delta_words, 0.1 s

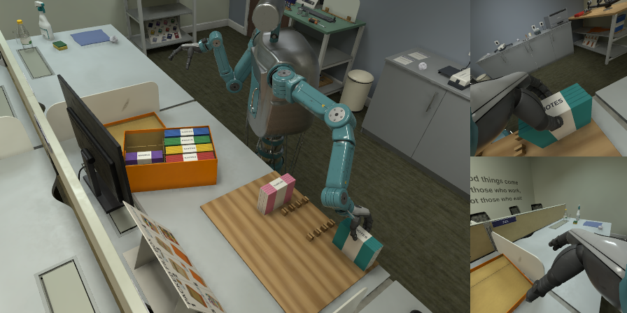R -234 800 1654, -50 70 -52, -80 -12 59, 96, tips 15 -12 123, 21 106 124, 4 106 125. L 520 979 756, 24 93 -29, -80 2 -60, 48, tips 15 -16 124, 21 -79 125, 4 -79 125. Base. Camera 1862, 4 65 76, 100 -7 0

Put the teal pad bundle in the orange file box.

R right 0t500500500i500500500m500500500 L right 0 close 19t502475495i499517498m500511499 B500500500
